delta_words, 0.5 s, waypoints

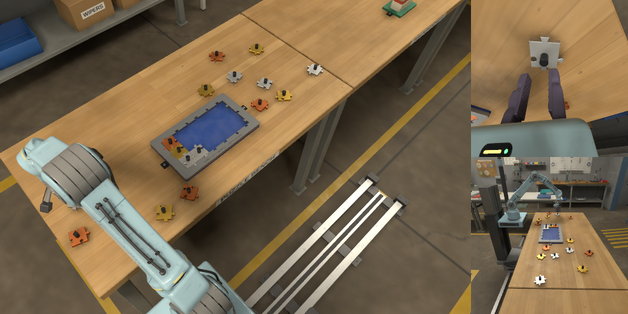R -500 991 517, 0 100 0, -98 0 -19, 26. Base. Camera 1060, 1 84 55, 100 -1 0

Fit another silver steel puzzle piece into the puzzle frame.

R right 2 down 38 near 1
